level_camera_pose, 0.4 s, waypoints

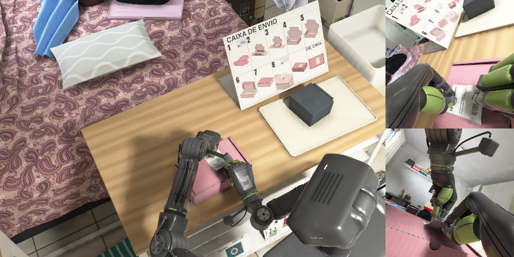R 39 1252 740, -42 49 76, -11 -86 50, 0, tips 16 40 123, 17 49 125, 6 45 62, -10 43 56, -22 41 51. L 3 1265 796, 2 100 5, -38 6 -92, 0, tips 15 -41 124, 17 -52 125, 6 -43 74, -10 -40 66, -21 -39 59. Base. Camera 1347, -4 81 58, 100 5 0
R510813435458549576489414550000t500500500i500500500m500500500r500500500l500500500 L501816449502600505462506408000t500500500i500500500m500500500r500500500l500500500 B500500500

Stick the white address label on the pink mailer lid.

Rt505514495i503484493m500499500 L501818449502600505462506408000t502483493i503517493m500500495r500500495l501499496
